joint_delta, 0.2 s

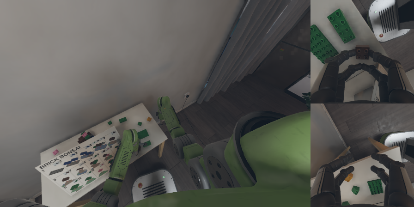R joints 1 2 30 57 146 108 -29, 508 -201 70, -1 1 -100, -100 10 1, 44, tips 18 -30 147, 18 30 146, -18 30 147, -18 -30 147. L joints -28 -9 8 91 145 109 150, 360 52 36, 0 0 -100, -92 39 0, 25, tips 18 20 146, 18 -21 146, -18 -6 141, -18 4 141. Torso joints 833. Base. Camera 103 -21 911, 57 -17 -81, -29 -96 0

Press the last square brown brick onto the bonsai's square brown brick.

R500501499499500500500499t500499500i500500500m500500500r500500500 L499515541515445605470485t500470485i500542476m500525485r500477485 B500500500
